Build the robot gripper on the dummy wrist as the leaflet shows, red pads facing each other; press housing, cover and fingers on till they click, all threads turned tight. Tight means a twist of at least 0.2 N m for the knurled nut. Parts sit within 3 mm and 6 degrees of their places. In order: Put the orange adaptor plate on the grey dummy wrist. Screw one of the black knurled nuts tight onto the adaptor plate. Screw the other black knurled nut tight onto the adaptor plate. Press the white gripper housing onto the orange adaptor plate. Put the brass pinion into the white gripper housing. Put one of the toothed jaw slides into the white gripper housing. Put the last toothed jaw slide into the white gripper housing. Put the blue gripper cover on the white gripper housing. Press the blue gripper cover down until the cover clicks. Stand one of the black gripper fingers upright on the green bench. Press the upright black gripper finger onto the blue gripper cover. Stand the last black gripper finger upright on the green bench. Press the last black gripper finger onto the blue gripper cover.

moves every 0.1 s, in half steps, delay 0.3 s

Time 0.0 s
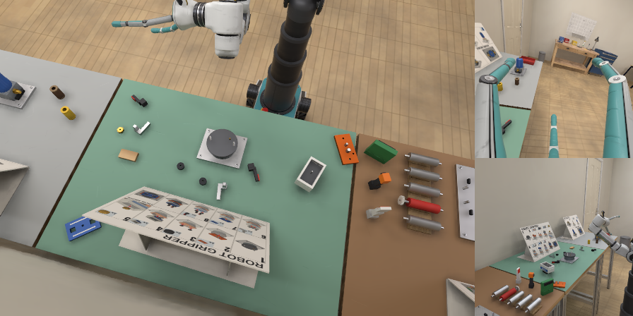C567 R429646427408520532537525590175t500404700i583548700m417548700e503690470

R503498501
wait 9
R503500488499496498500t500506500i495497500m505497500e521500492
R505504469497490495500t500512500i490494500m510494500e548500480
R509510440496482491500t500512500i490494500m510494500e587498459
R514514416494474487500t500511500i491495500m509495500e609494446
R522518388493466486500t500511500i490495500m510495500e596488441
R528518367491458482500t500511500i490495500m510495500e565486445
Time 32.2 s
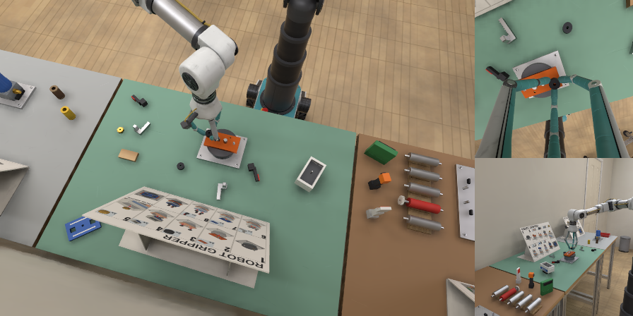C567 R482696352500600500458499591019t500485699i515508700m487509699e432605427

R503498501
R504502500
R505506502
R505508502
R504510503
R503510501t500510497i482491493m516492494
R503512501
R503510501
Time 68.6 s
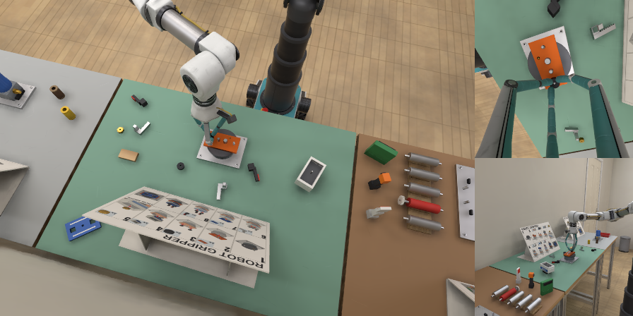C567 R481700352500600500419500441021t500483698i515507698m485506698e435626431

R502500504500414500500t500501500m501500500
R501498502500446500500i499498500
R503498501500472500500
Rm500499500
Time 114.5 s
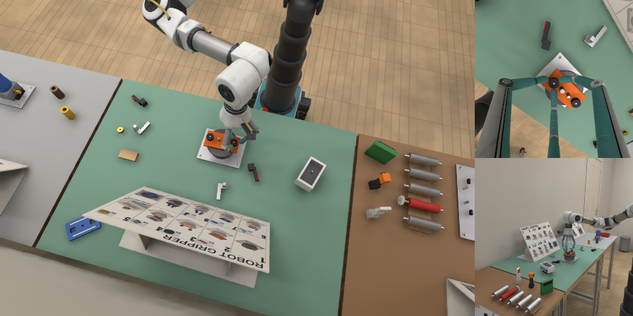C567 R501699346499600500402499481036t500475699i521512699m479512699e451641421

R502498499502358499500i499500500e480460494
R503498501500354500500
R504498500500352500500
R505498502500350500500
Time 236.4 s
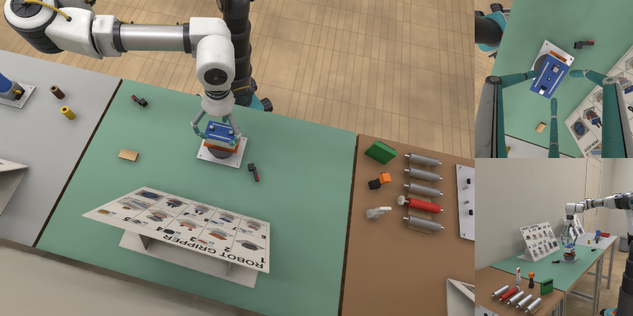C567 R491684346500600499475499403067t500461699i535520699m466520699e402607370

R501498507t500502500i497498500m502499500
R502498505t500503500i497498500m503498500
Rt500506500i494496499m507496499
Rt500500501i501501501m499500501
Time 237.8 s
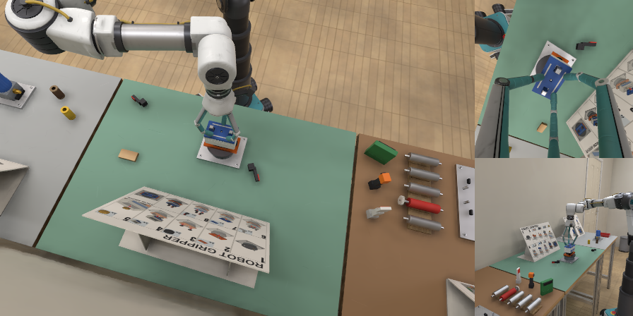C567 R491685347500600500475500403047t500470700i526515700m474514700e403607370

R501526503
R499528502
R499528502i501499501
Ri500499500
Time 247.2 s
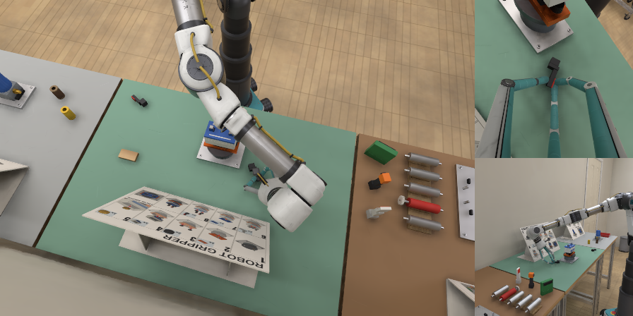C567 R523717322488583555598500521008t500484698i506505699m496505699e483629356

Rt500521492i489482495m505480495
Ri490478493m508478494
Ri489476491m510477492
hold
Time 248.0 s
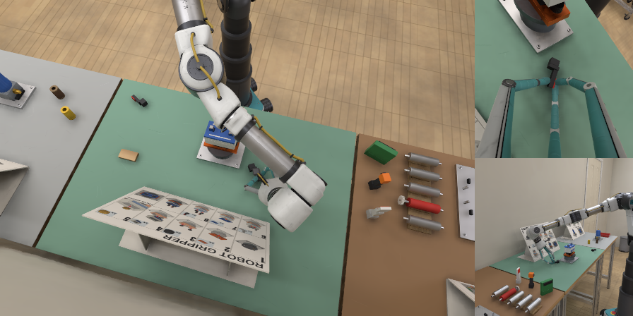C567 R523717322488583555598500521006t500485698i506504700m497505699e483629356

R500478506
R500462506
R500452504
R499454504
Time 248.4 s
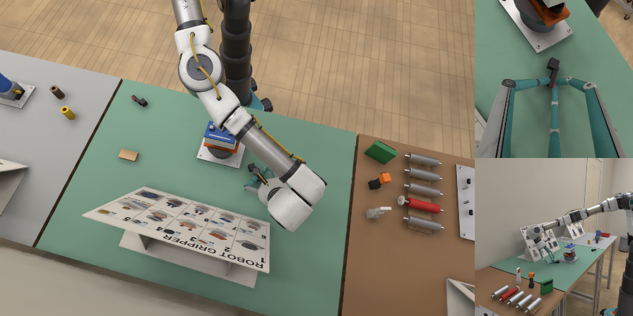C567 R523716322488583555598500521006t500485698i506504699m497505699e482629356

R500464504
R500478504
hold
hold
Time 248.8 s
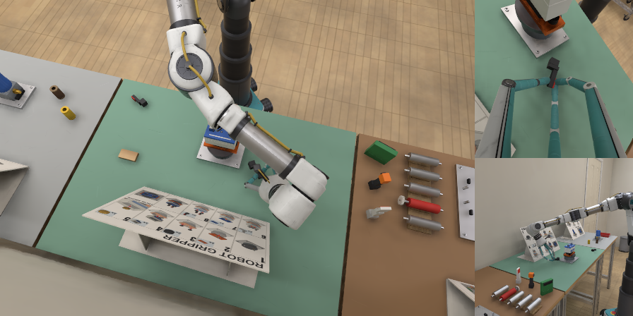C567 R523710322488583555598500521006t500485698i506504699m497505699e477626354

hold
hold
R501488507494500500500
R502480512487502501500
R503474519474504500500
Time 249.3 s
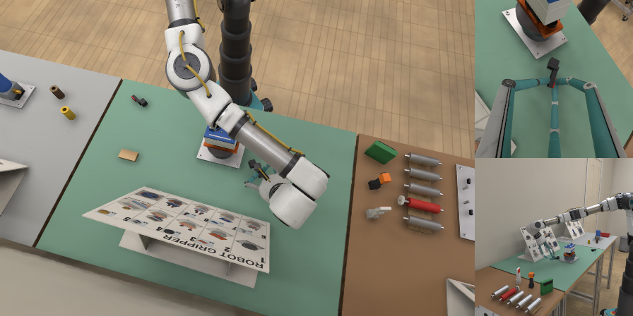C567 R523709322488583555598500521006t500485698i506504699m497505699e477626354

R505472526461506500500
R508474533446508500500
R511476541436510498500e382490504
R514480546430512498500
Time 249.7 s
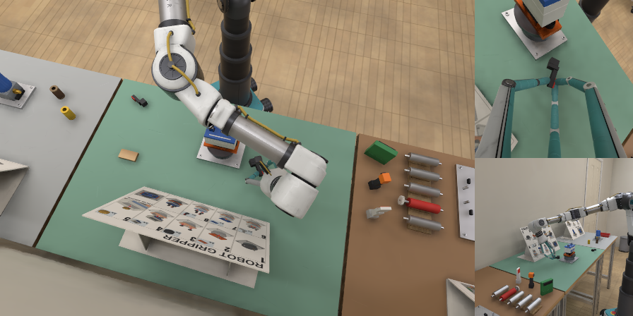C567 R524706323489589545598503519006t500485698i506504699m497505699e465626353

R515482549427514494500
R516488552425514493500
R517492550424514491500
R517494550423512488500
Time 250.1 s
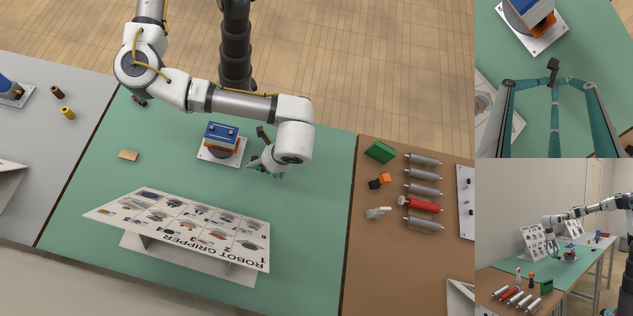C567 R526704327491599508599508510006t500485698i506504699m497505699e447624354

R517498548424512486500
R518500546424512486500
R519502544424512485500
R518506542427510483500
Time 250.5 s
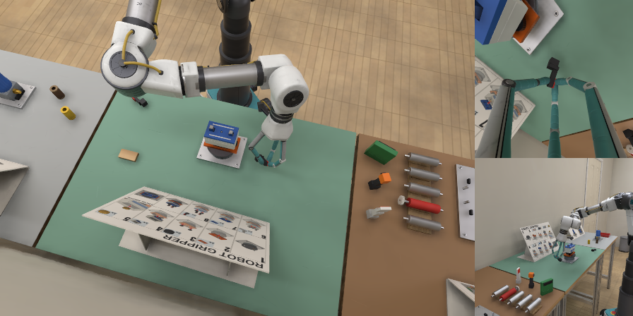C567 R528703331495594466600505500006t500485698i506504699m497505699e441630357

R515508538431508485500e535564525
R513508533441506487500
R511508526451504489500
R508510518464504492500
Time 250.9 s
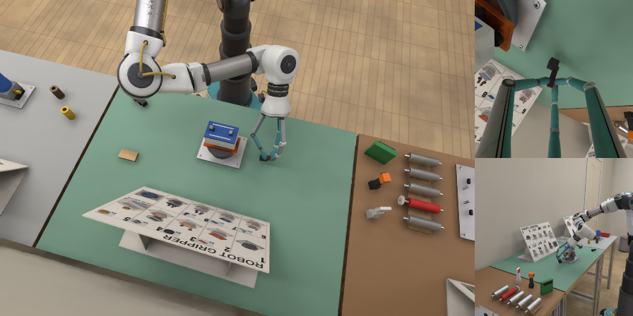C567 R531703335499573431600495493006t500485698i506504699m497505699e445641361

R505512515474502494500
R503514510484502496500
R502516505
R501512503
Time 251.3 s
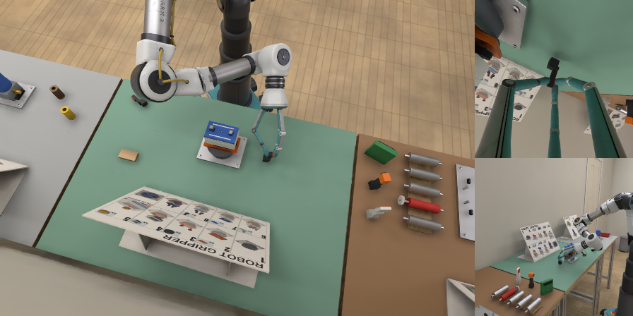C567 R532703338501555416599488493006t500485698i506504699m497505699e450648364

R501512503
hold
R501506503
R501502503
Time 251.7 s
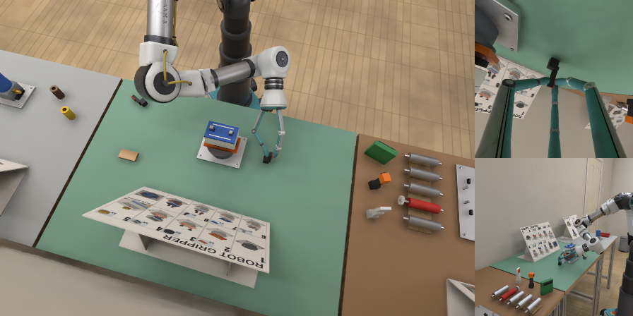C567 R532706338501552414599486493006t500485698i506504699m497505699e451650366

hold
hold
hold
hold
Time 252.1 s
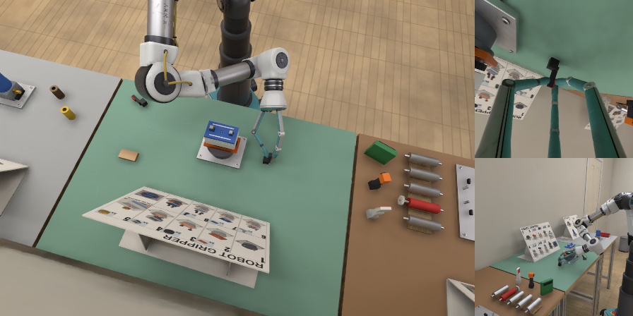C567 R532707338501552414599486493006t500485698i506504699m497505699e451650366

R500500500
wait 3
Rt500514496i493490496m506491496
Rt500501500i499499500m501499500
Rt500499500i501500500m499500500
Rt500499500i502500500m499500500
Rt500499500i502500500m498500500
Rt500498500i503501500m498501500
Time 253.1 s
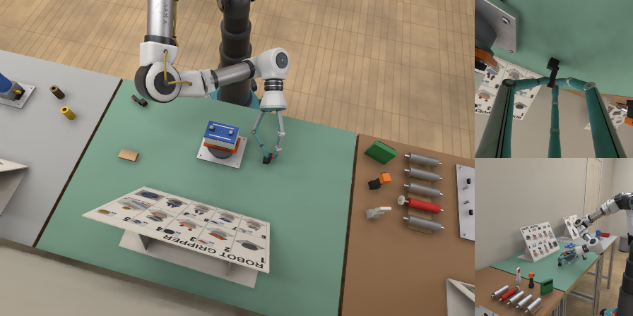C567 R532707338501552414599486493009t500483698i506505700m496506699e451650366

Rt500491500i511505500m488505500
R501498503t500484501i517508500m481508500
Rt500488501i513507500m484506500
Rt500496501m492503500
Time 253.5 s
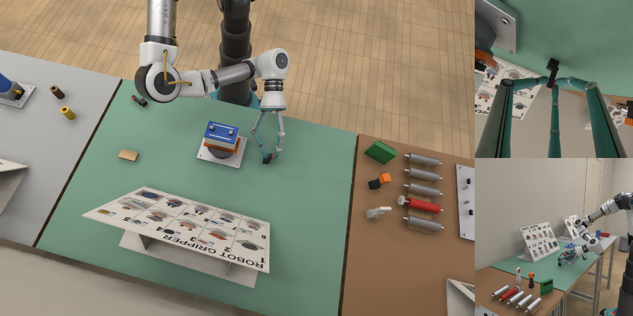C567 R532707338501552415599487493018t500479698i511507700m492508699e451650366

R501496503502500501500t500503500
R499496502508500501500t500504500
R498496499519500501500t500504500
R495494496532500500500e469466485
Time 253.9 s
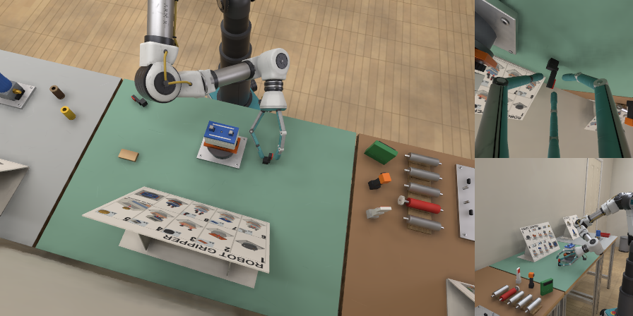C567 R532707338501552415599487493045t500469700i524514700m476514699e451650366

R494494493548500500500
R492492488563500499500
R492492488575500500500
R491492485582500501500
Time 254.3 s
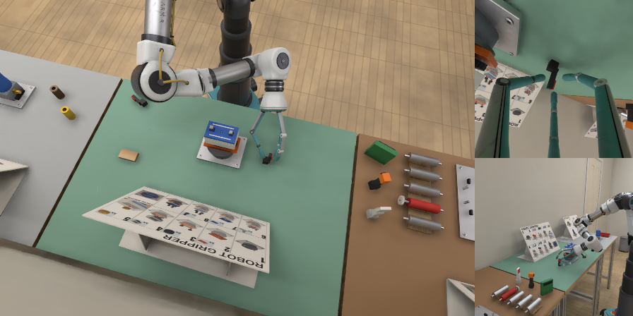C567 R532708337501565424599488491042t500473700i524514700m476514699e447646364

R493492486582498501500
R493494486575500500500
R496496490567500499500e486452481
R495496491556500499500
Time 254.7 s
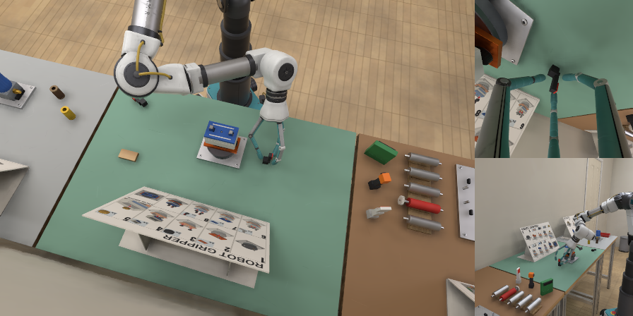C567 R530709337500591457599494487042t500473700i524514700m476514699e440636360

R496498494546500499500
R499498497533500498500
R500498500522500500500
hold
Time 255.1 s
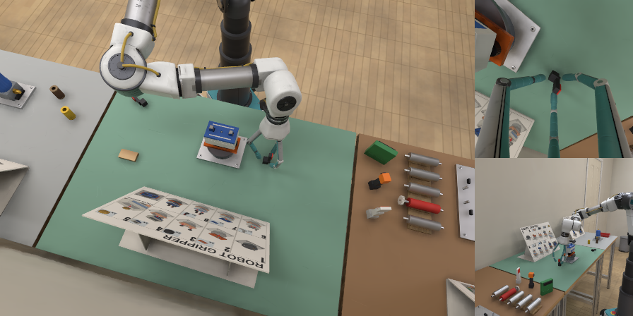C567 R529710337500600490599499486042t500473700i524514700m476514699e439630358

hold
hold
hold
R499498502
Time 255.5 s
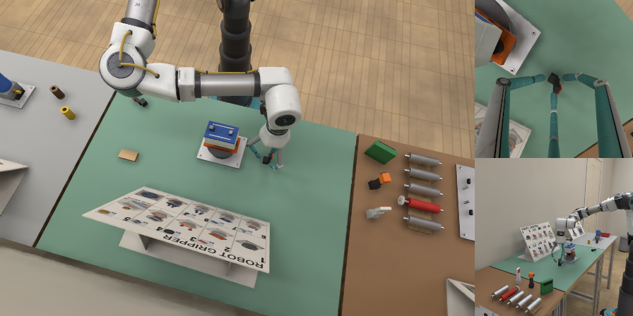C567 R529710337500600500599500486042t500473700i524514700m476514699e440629357

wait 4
R499504504500502500500t500501500i498499500m501499500
R499510504500504500500t500505499i493496498m506496499
R499522504500506500500t500502500i498498500m502499500
R499526502500506500500t500503499i496497499m504498499
R501526503t500499501i502501501m499501501
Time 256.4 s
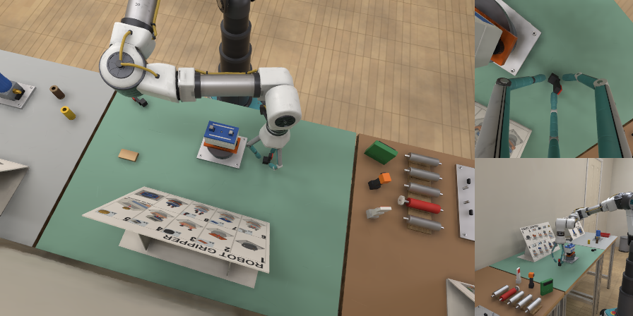C567 R528711337500600500599500485038t500474699i522513699m478513699e439629357

R501518503
R501510503
R499504502
hold
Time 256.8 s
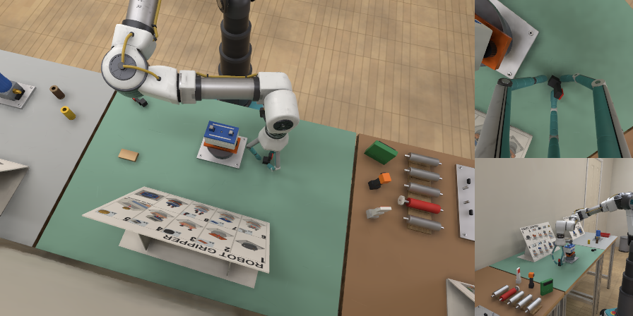C567 R528715337500600500598500483035t500475700i520512700m479512700e440631358

hold
hold
Rt500504500i497498500m503498500
Rt500506500i495497500m505497500
Rt500506500m505497500
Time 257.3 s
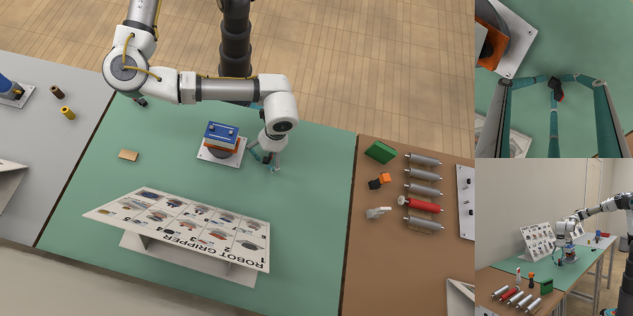C567 R528716337500600500598500483036t500475700i521512700m479512700e440632358

Rt500506500i495497500m505497500
Rt500506500i495497500m505497500
Rt500506500i495497500m505497500
Rt500503499i496498499m504498499
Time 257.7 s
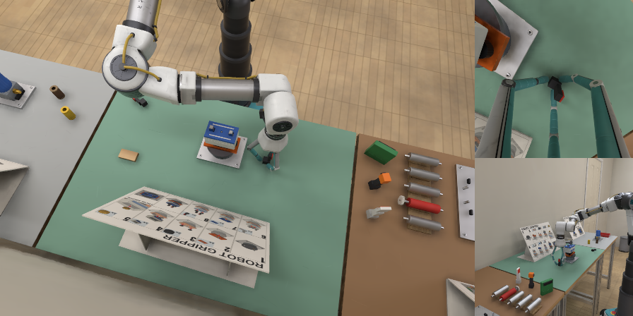C567 R528716337500600500598500483024t500482700i516509700m484509700e440632358

Rt500507497i490495496m510495496
Rt500511495i484492493m516491493
Rt500512495i483491492m518490492
Ri483491493
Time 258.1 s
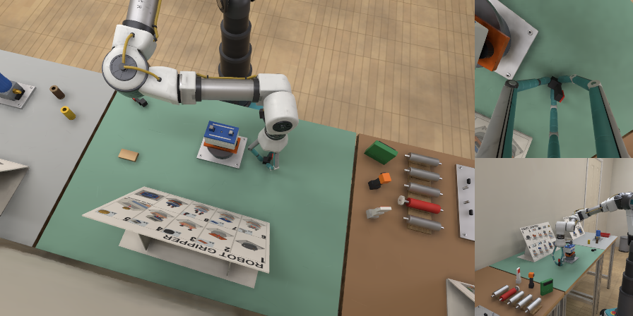C567 R528716337500600500598500483019t500485700i515508700m486508700e440632358

Rt500510497m517492493
hold
Ri483492494
hold
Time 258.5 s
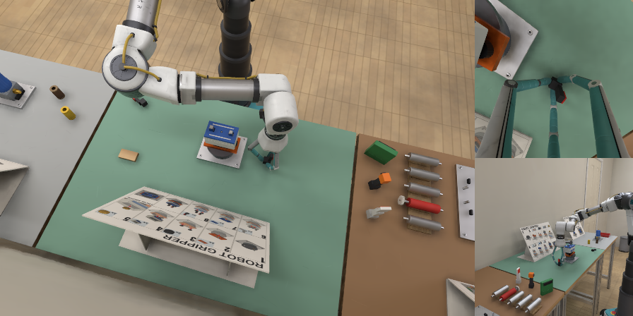C567 R528716337500600500598500483017t500487698i514507699m486507699e440632358

hold
R501488503
R501476503
R501456503
R501442503i482493493m518493493
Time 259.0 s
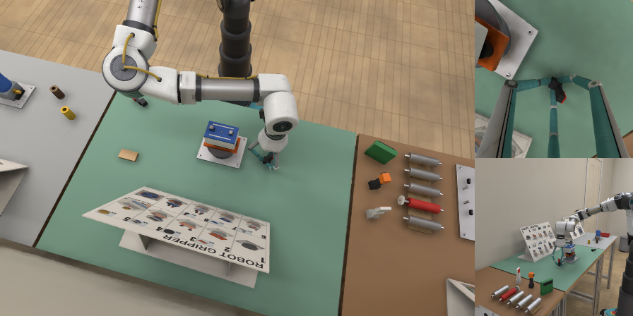C567 R528716337500600500598500483017t500487698i514507699m486507699e440632358

R501434503
R501436503
R501450503
R500464504
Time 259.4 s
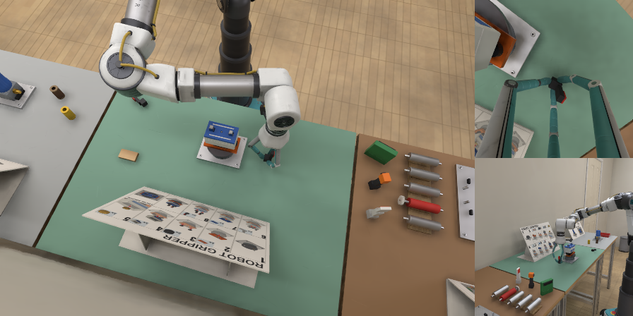C567 R528708337500600500598500483017t500488698i514508699m486508699e439629357

R501478503
hold
hold
hold
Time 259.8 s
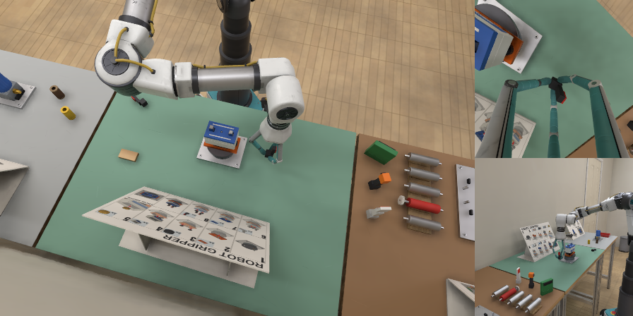C567 R528701337500600500598500483017t500488698i514508699m486508699e439626356

Rt500509497i482494493m518493493
B500506499
B499518499
B499531498
B499543496
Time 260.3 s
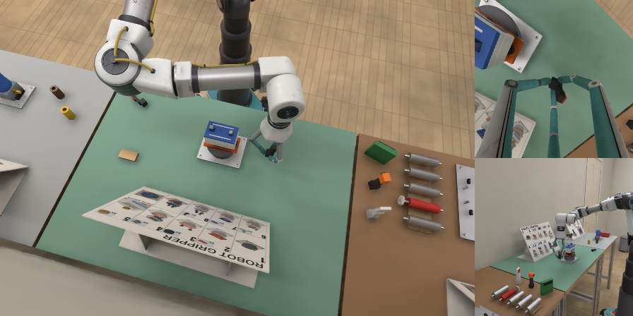C567 R528701337500600500598500483017t500488698i514508699m486508699e439626356

B498553495
B498560495
Rt500508498i482493494m519494493 B498564495
B498565495
